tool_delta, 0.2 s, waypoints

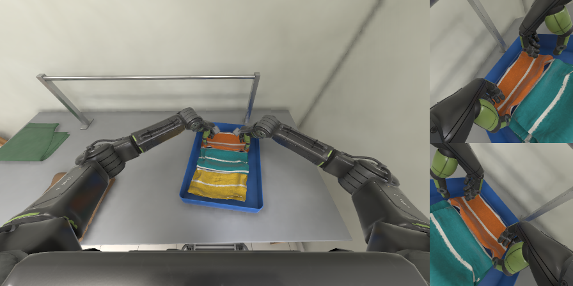R 143 572 438, -2 99 -10, -20 9 98, 33, tips 15 23 124, 21 71 125, 4 71 125, -13 71 122, -27 73 109. L -32 572 465, -1 100 -9, -47 -9 -88, 33, tips 15 -23 124, 21 -71 125, 4 -71 125, -13 -71 122, -28 -73 110. Base. Head 0 52. Camera 654, 0 79 61, 100 0 0

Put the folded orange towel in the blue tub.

R496490470496498500501t500500500i500500500m500501500r500500500l500501500 L495510470504499500501t500500500i500500500m500500500r500500500l500499500 B500500500
